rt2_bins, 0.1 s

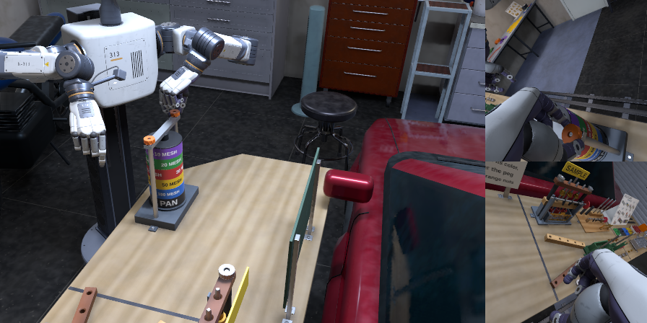R 591 -361 298, -1 0 -100, 95 -32 -1, 27, tips 15 18 124, 15 76 125, 6 44 74, -10 40 66, -22 39 60. L 501 -69 295, 0 0 -100, 25 97 0, 11, tips 23 -28 124, 15 -64 126, 6 -45 62, -10 -42 56, -22 -41 51. Base. Camera 1562 -798 917, -61 59 -53, 68 73 3

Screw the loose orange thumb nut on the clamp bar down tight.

0 128 128 128 128 128 128 183 128 128 128 128 128 128 128 128 128 128 128 128 128 128 128 128 128 129 128 128 110 255 128 128 128 128 128 128 128 128 128 128 128 128 128 128 128 128 128 128
